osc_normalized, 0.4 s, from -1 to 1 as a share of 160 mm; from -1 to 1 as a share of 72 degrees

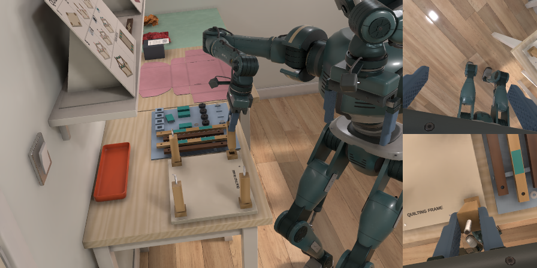R 332 -272 142, 21 -15 -97, -58 -82 0, 25. L 450 214 398, 0 0 -100, 0 -100 0, 110. Base. Camera 1086 547 840, -51 -66 -55, -76 65 -8

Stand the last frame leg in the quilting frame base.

[-0.001, -0.002, -0.062, 0.000, 0.000, 0.000, 1.00, 0.000, 0.000, 0.000, 0.000, 0.000, 0.000, -1.00, 0.000, 0.000, 0.000]
